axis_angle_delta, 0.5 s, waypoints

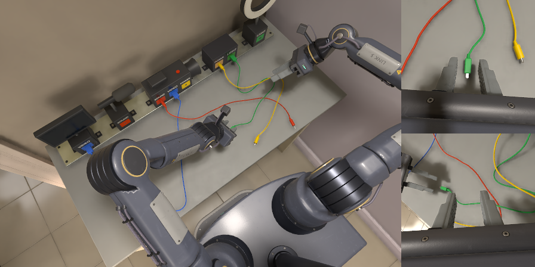R 437 -358 176, 34 64 -69, 52 -74 -42, 33. L 409 -149 61, 11 -63 -77, -99 -17 0, 29. Base. Camera 155 119 954, 31 -17 -94, -57 -82 -4

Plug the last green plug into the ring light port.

right position: 0.0 -0.1 0.0
left position: -0.2 0.0 -4.3; rotation: 0.11 0.13 0.99 0.5
base: 0.0 0.0 0.0
